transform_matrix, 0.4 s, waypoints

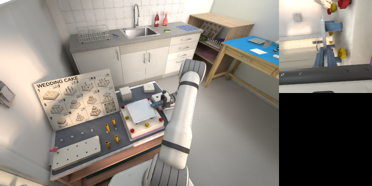R 460 -149 123, -4 100 -6, 1 -6 -100, 7. Base. Camera 1 120 744, 68 -26 -69, -36 -93 0
matrix: 0.999 0.005 -0.035 0.460 0.036 -0.059 0.998 -0.149 0.003 -0.998 -0.059 0.123; gripper: 0.007
base: 0.000 0.000 0.000

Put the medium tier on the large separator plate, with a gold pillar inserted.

matrix: 0.999 0.002 -0.036 0.460 0.036 -0.067 0.997 -0.149 0.000 -0.998 -0.067 0.123; gripper: 0.018
